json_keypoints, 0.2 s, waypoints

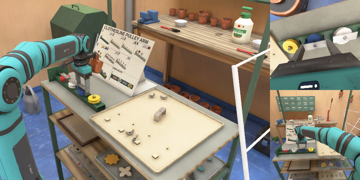R 442 331 65, 0 0 -100, -8 100 0, 72. Camera -21 -685 667, 53 69 -49, 80 -61 2
{"arm": {"points": [442.5, 330.6, 185.2, 446.0, 284.9, 65.2, 439.0, 376.2, 65.2]}}

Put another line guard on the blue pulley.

{"arm": {"points": [442.5, 330.4, 178.9, 445.5, 290.7, 59.0, 439.5, 370.0, 58.9]}}
